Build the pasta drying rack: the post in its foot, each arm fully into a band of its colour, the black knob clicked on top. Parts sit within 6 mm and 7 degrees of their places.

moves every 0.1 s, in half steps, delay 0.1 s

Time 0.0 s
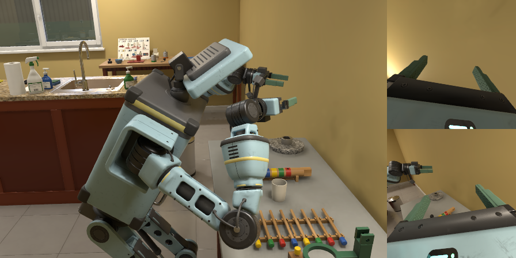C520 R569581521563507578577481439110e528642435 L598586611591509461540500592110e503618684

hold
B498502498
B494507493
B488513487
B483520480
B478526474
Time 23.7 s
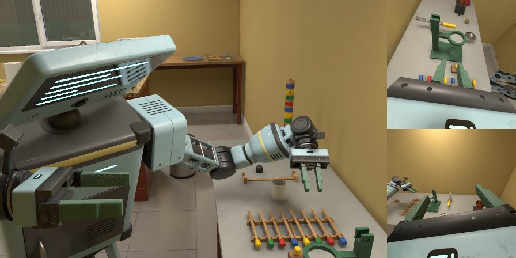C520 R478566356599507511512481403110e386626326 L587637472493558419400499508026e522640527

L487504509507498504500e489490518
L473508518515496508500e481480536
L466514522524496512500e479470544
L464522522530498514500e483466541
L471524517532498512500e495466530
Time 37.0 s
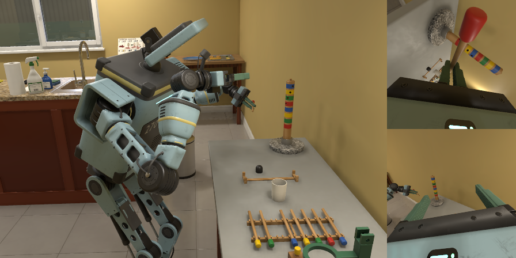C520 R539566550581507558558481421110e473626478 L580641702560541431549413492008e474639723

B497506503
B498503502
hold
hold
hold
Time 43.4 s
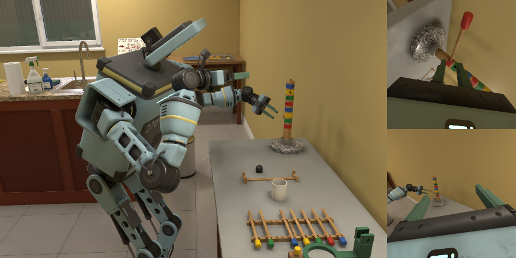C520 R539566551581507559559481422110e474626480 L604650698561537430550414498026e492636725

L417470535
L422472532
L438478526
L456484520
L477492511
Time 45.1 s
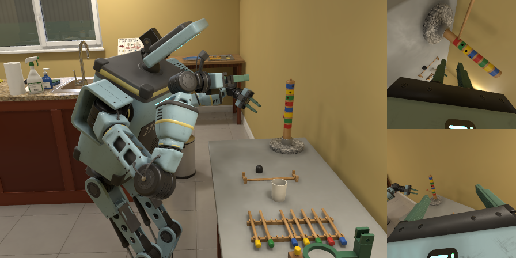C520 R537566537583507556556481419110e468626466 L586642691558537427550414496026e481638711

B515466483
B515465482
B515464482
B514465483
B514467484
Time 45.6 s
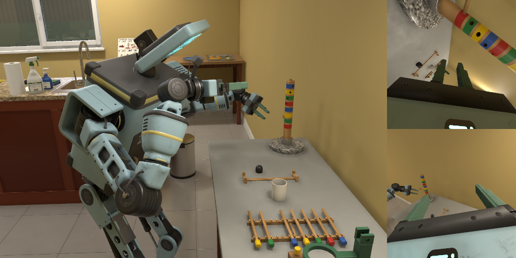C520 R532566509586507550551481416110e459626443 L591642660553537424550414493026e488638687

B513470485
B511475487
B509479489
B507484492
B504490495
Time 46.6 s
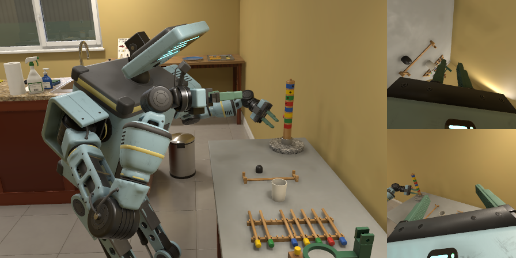C520 R526566485589507545545480413110e451626424 L595642631548537421549414490026e494638666

B518482489
B522479487
B525476485
B528473483
B531470481
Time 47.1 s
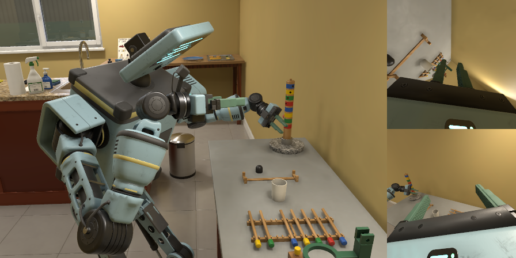C520 R527566465591507540541481411110e448626407 L602642608544537418549414487026e503638646

B534467479
B536465478
B537463477
B538462476
B539461475
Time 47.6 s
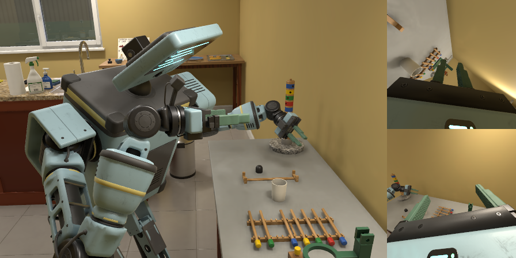C520 R524566427595507532533481407110e441626379 L613642562537537415547414483026e517638613

B540461475
B540461475
B539462476
B539462476
B538463477
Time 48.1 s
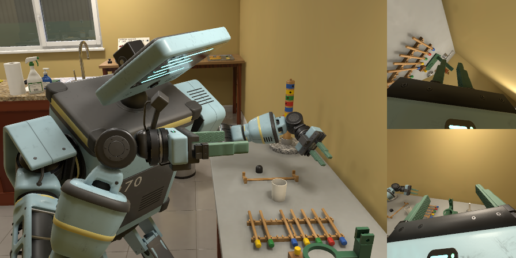C520 R519566393597507524525481405110e431626349 L619642520529537412546414479026e529638575

B536465478
B533467479
B531470481
B528473483
B525476484
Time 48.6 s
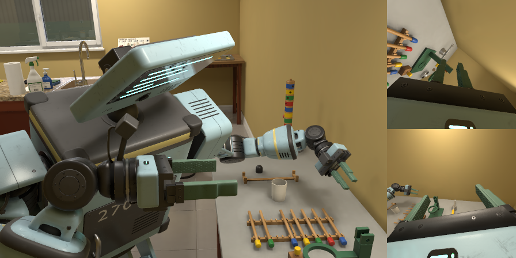C520 R512566361598507516517481403110e421626326 L621642480522537410544414475026e535638543

B522479486
B518483489
B514486492
B510490494
B506494496
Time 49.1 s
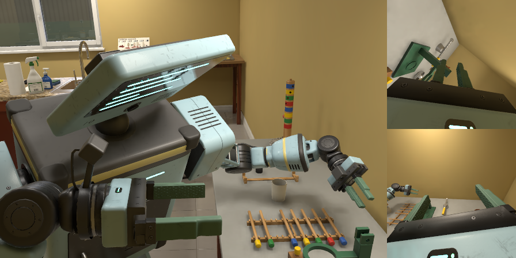C520 R506566343599507512513481403110e415626314 L621642457518537409543414473026e538638527

hold
hold
hold
hold
hold
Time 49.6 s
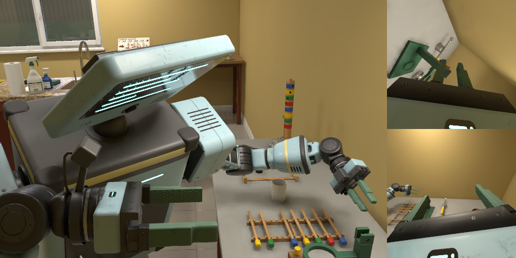C520 R506566343599507511512481403110e415626313 L621642457518537409543414473026e538638526

hold
hold
L480512514504508499500
L458526527511516497500
L446534536517522496500
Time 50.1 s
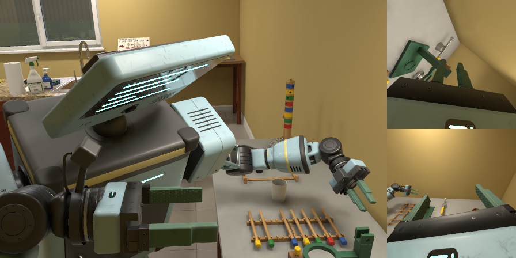C520 R506566343599507511512481403110e415626313 L618644458514539409541414469026e536638527

L441538539520528495500
L445538538520530495500
L452536535522532495500
L459530533522532495500
L462528530520532495500
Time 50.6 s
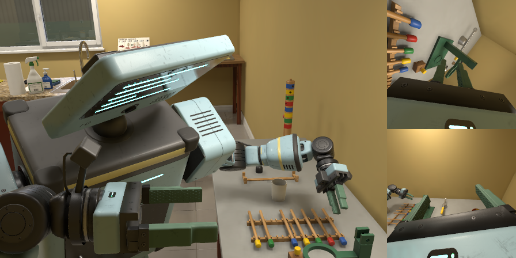C520 R506566343599507511512481403110e415626313 L604654468494556417525421445026e533634531

L466526527520532495500
L473524524519534497500
L476522523517534496500
L478522523518534494500
L482520522520534495500
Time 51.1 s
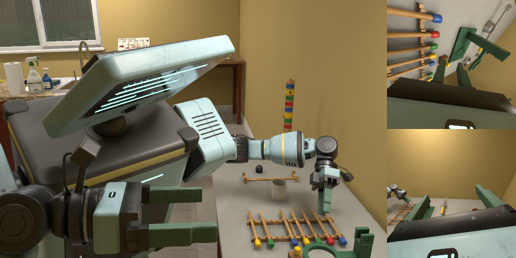C520 R506566343599507511512481403110e415626313 L596660475474570433501431428026e537628532

L484516521520532495500
L485516519518532494500
L487516519518534494500e522468501
L491514518518534494500e526452504
L491514518518532494500e526454502
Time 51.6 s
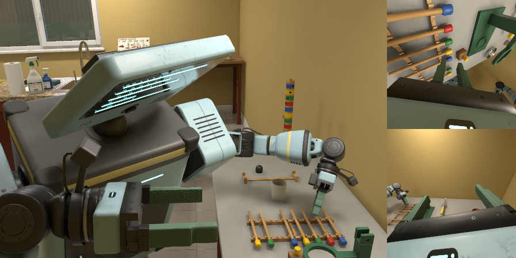C520 R506566343599507511512481403110e415626313 L592665481460582460471447421026e542620533

L494514517518532494500
L494514515518534494500
L496512516518534494500
L498510516518532494500
L499510514516532494500
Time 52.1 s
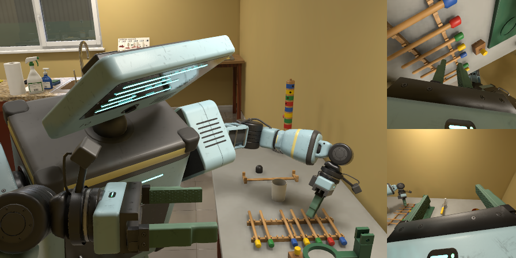C520 R506566343599507511512481403110e415626313 L591669485456589485446461425026e548613532

L501510513516534494500
L500510515518534494500
L503508513518534494500
L503508511516534494500
L503508511516534494500
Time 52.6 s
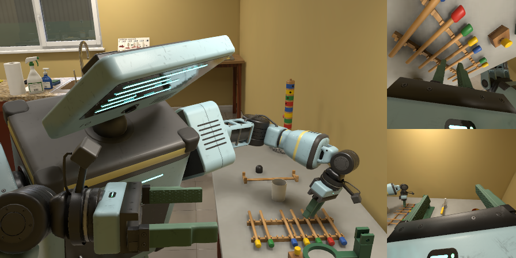C520 R506566343599507511512481403110e415626313 L591672489462591515421477443026e553609529

L503508511516532494500
L506506510516532494500
L506506510517534492500
L506506508517534492500
L506506508518532494500
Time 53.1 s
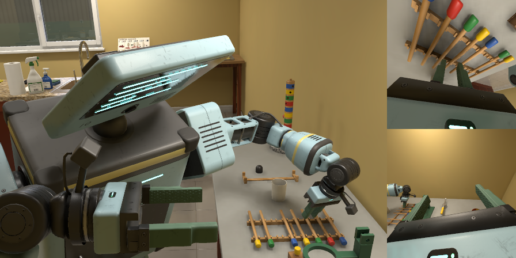C520 R506566343599507511512481403110e415626313 L592673492475590537407489466026e556606527

L508506508518532492500e512482493
L509506506517532492500
L507504504514532493500
L507504504512526495500
L505502503509518496500
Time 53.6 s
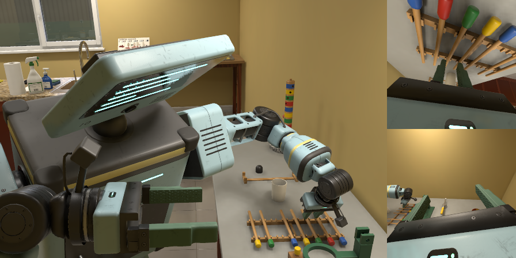C520 R506566343599507511512481403110e414626313 L595675494497583556400499496026e558603525

hold
L500500500
L500500500500500500500
hold
L500502502
L500516508
L498530516
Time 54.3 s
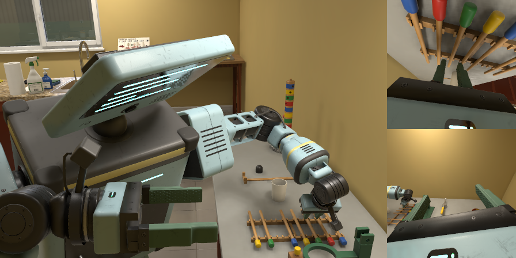C520 R506566343599507511512481403110e414626313 L595676494500582557400500500026e559603525

L498534516
L499534510
L499530504
L500526500
L500516500
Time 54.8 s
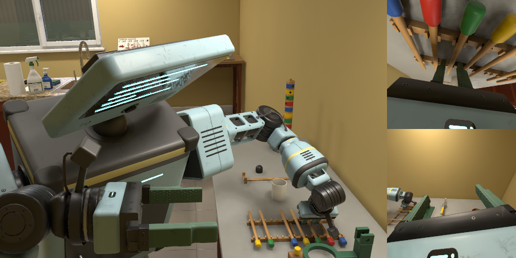C520 R506566343599507511512481403110e414626313 L595685497499582558400500500026e560602523

L500506500
hold
L500500500500500500473
hold
hold
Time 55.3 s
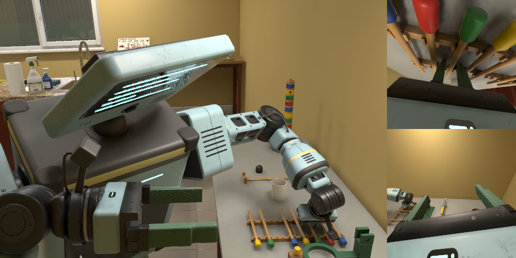C520 R506566343599507511512481403110e414626313 L595686497499582558400500500010e561602523

hold
hold
hold
L500478500498500500500
L500458500496496499500
L502462500492486500500
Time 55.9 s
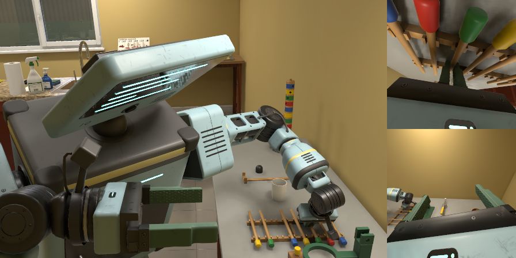C520 R506566343599507511512481403110e414626313 L595681497499583556400500498008e558603526

L506476501489478501500
L510484501485472502500
L510488501483468502500
L510488502481468501500
L510488502482468499500
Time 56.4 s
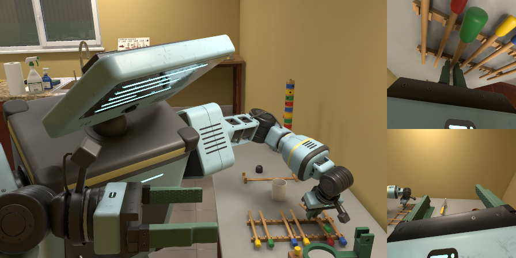C520 R506566343599507511512481403110e414626313 L597676497485590541404496473008e554607528

L510488501482468499500
L511488499481468501500
L510488501481468501500
L510488501483468502500
L510488501483468502500
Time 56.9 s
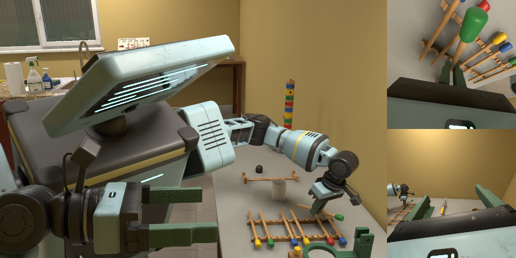C520 R506566343599507511512481403110e414626313 L600673497474595519416488447008e551611530

L513486499481468501500
L513486499482468499500
L515486500482468499500
L513488499481468501500e493506504
L515486500481468501500
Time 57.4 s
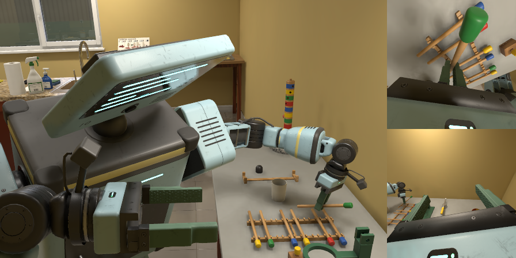C520 R506566343599507511512481403110e415626313 L603669497471596493436476427008e548614531

L515486500483468502500
L515486500481468501500
L515486500481468501500
L515484500482468499500
L515484500484468500500
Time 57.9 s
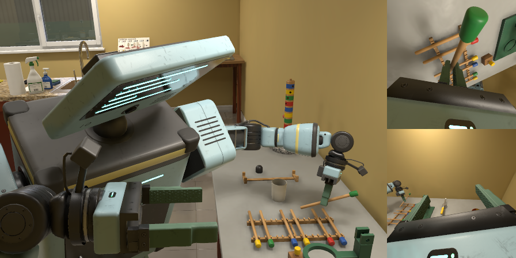C520 R506566343599507511512481403110e415626313 L607665497476592469461461417008e545618532

L516484500481468501500
L518486501481468501500
L516486500481468501500
L516484502481468501500
L518482502481468501500
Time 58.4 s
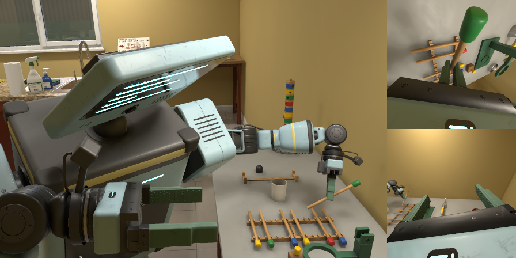C520 R506566343599507511512481403110e415626313 L612661497488584447487446417008e542623532

L518484502483468502500
L518484501482468499500
L518484502482468499500
L518484502481468501500
L520482503481470501500
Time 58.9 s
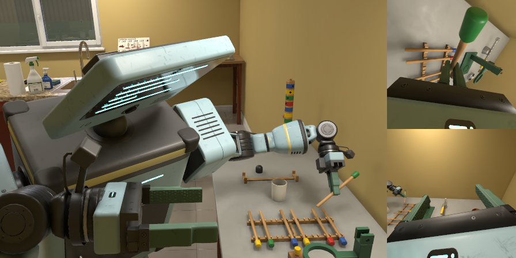C520 R506566343599507511512481403110e415626313 L617656498505573432512432428008e538628532

L520482503481468501500
L520484503483468502500e479516501
L519484505483468502500e479516501
L519482507482468499500e478520499
L519482507482468499500
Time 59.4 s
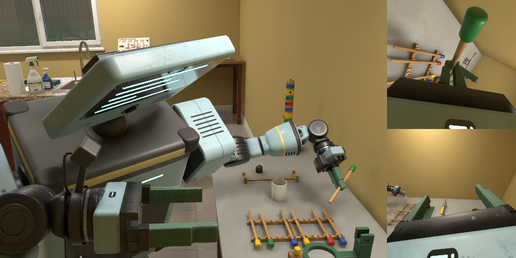C520 R506566343599507511512481403110e415626313 L622652499523563426530423444008e533633532

L519482505481468501500
L521484505481468501500
L521484507481468501500
L518482509482468499500
L518484509484468500500
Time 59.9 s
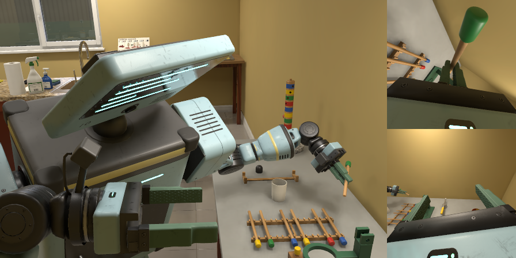C520 R506566343599507511512481403110e415626313 L627647500545549426544415471008e527639530

L516484508483470502500
L515486506485476500500
L511492505490482499500
hold
hold
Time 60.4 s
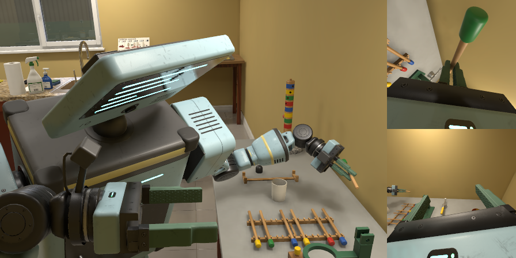C520 R506566343599507511512481403110e415626313 L631643502561541432549413492008e524643528

L500500500500500500500
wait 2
B499502502
B496505505
B493509508
B491513511
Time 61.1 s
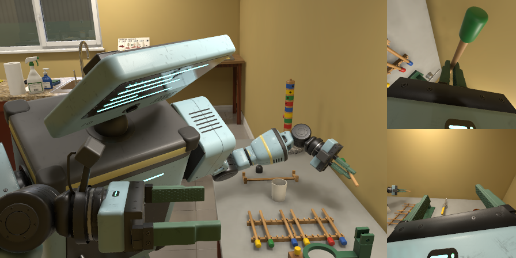C520 R508566345599507513514481403110e417626315 L631643507562541433549413493008e523643532

B488517514
B486520518
B483523521
B481525523
B479528525
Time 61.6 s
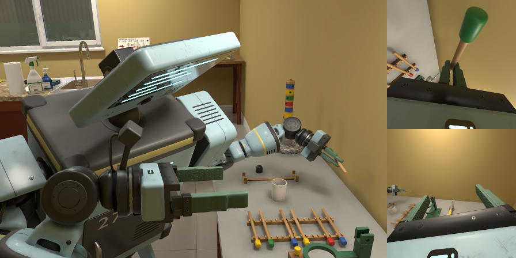C520 R518566364598507519520481404110e429626327 L629643533567541438549413496008e520643551

L500500502 B477530528
B476532530
B475534531
B473536532
B472537533
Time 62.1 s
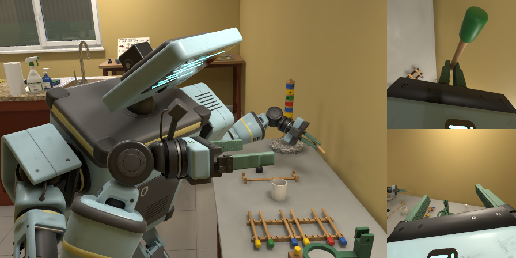C520 R533566398595507532532481407110e447626348 L622643581574541446550413503008e512643581

B472538534
B472537534
B472537534
B472537534
B472537534
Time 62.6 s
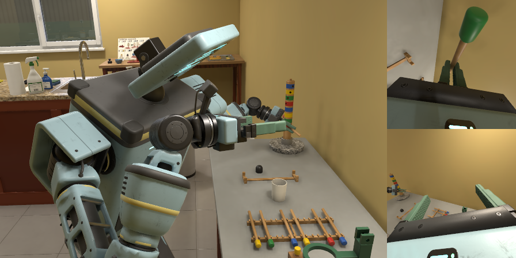C520 R543566436590507544544481412110e465626375 L608643628580541457549413509008e499643613

B473536533
B475534531
B476532529
B478530527
B479527525
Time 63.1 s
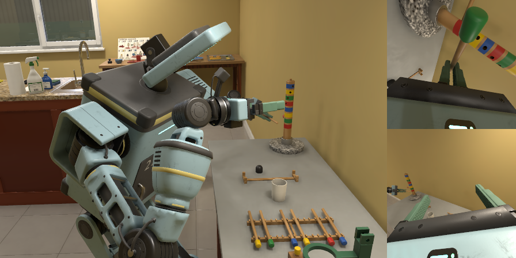C520 R548566466585507553553481417110e478626400 L592643663584540465548413514008e484643641

B482525523
B484522520
B486519517
B488516514
B491512511
